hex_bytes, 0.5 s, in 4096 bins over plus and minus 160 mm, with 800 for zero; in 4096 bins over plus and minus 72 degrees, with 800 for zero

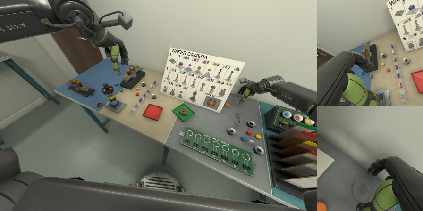R 545 506 487, 0 100 1, 42 -1 91, 74, tips 15 3 124, 24 92 125, 6 91 125, -10 40 66, -22 39 60. L -152 232 399, 0 100 0, -11 0 -99, 63, tips 15 -7 125, 24 -85 126, 6 -86 126, -10 -41 66, -22 -39 60. Base. Head 6 50. Camera 545, 0 77 64, 100 0 0

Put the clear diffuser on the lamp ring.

7F87F39308008008003B9800800800800800800800800800800800800800800800802800800800800800579800800800800800800800800800800800800800800800800800800800800
